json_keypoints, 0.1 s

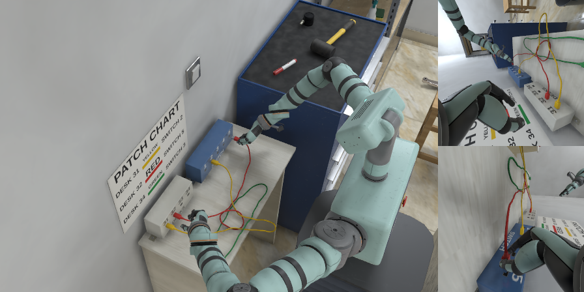R 562 -275 854, 73 2 -69, -2 100 0, 4, tips 13 27 105, 13 51 106, 6 37 55. L 487 248 1032, 76 -3 -65, 2 100 -3, 16, tips 13 -20 104, 13 -59 105, 5 -37 62. Camera 8 892 2310, 32 -57 -76, -88 -48 -1
{"right": {"points": [474.6, -276.6, 936.0, 562.0, -286.9, 853.6, 561.5, -262.7, 853.6], "thumb": [12.8, 27.3, 104.6], "index": [13.0, 50.8, 105.5], "middle": [5.8, 37.4, 54.7]}, "left": {"points": [396.6, 252.1, 1110.6, 487.8, 266.0, 1031.9, 487.1, 230.5, 1032.8], "thumb": [12.7, -19.6, 104.3], "index": [12.8, -59.0, 105.3], "middle": [5.0, -36.7, 62.0]}}

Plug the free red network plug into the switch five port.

{"right": {"points": [478.5, -279.5, 935.6, 566.9, -284.8, 854.0, 566.1, -264.9, 854.3], "thumb": [13.0, 33.0, 103.3], "index": [14.0, 44.3, 103.5], "middle": [5.8, 37.4, 54.9]}, "left": {"points": [396.4, 251.9, 1110.8, 487.6, 265.7, 1032.0, 487.0, 230.4, 1033.0], "thumb": [12.8, -18.8, 104.3], "index": [12.3, -58.7, 105.2], "middle": [4.8, -36.9, 61.8]}}
